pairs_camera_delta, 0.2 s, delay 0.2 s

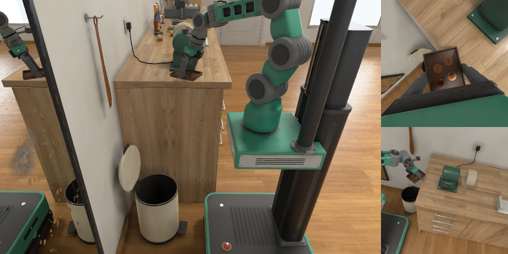R -19 -266 1285, -29 71 64, 50 -46 74, 100. Camera 1432, 1 -85 -53

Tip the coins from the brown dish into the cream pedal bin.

position x=-57 y=+53 z=-19 rotation rx=+0.3 ry=-15.5 rz=-8.9 grip=-10
